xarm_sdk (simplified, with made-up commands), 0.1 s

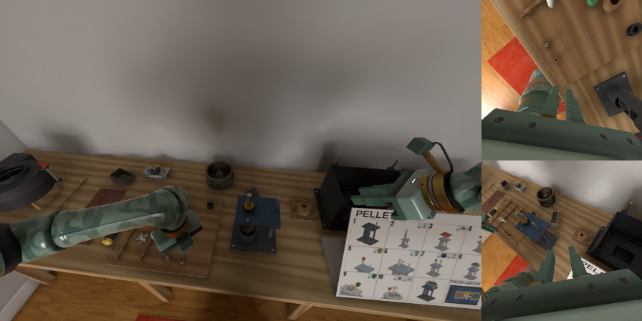R 413 -245 348, 46 46 -76, 70 -71 0, 27. L 330 192 150, -1 0 -100, 70 -71 0, 14. Base. Camera 123 9 698, 73 8 -67, 11 -99 0
right.set_servo_cartesian([413.1, -244.8, 348.4, -179.9, -40.5, 44.3])
right.set_gripper_position(211)
left.set_servo_cartesian([329.8, 192.1, 150.3, -179.8, 0.5, 44.8])
left.set_gripper_position(111)
base.move(0.0, 0.0, 0.0)

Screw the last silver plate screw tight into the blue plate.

right.set_servo_cartesian([413.1, -244.7, 348.6, -180.0, -40.5, 44.4])
left.set_servo_cartesian([328.9, 229.7, 130.7, -179.4, 0.1, 69.7])
